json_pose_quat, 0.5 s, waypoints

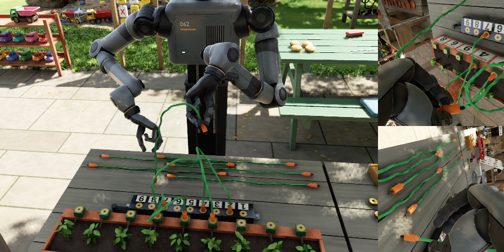R 397 -195 129, 58 2 -82, -10 99 -4, 20, tips 17 30 122, 25 67 124, 6 67 124, -13 41 66. L 565 25 366, 87 14 -47, 7 91 40, 3, tips 16 -34 123, 24 -58 125, 6 -51 125, -14 -43 56. Base. Camera 1343 85 879, -82 -10 -56, -10 99 -4
{"right": {"position": [0.397, -0.195, 0.129], "rotation": [0.302, -0.052, 0.952, -0.007], "gripper": 0.020, "thumb": [0.017, 0.030, 0.122], "index": [0.025, 0.067, 0.124], "middle": [0.006, 0.067, 0.124], "ring": [-0.013, 0.041, 0.066]}, "left": {"position": [0.565, 0.025, 0.366], "rotation": [0.491, 0.134, 0.846, 0.158], "gripper": 0.003, "thumb": [0.016, -0.034, 0.123], "index": [0.024, -0.058, 0.125], "middle": [0.006, -0.051, 0.125], "ring": [-0.014, -0.043, 0.056]}, "base": [0.000, 0.000, 0.000]}

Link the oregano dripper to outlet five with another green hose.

{"right": {"position": [0.417, -0.169, 0.129], "rotation": [0.351, -0.140, 0.925, -0.044], "gripper": 0.030, "thumb": [0.017, 0.023, 0.124], "index": [0.026, 0.070, 0.125], "middle": [0.006, 0.070, 0.125], "ring": [-0.013, 0.040, 0.067]}, "left": {"position": [0.565, 0.025, 0.367], "rotation": [0.492, 0.133, 0.846, 0.158], "gripper": 0.000, "thumb": [0.018, -0.054, 0.116], "index": [0.023, -0.047, 0.121], "middle": [0.006, -0.042, 0.120], "ring": [-0.013, -0.043, 0.056]}}
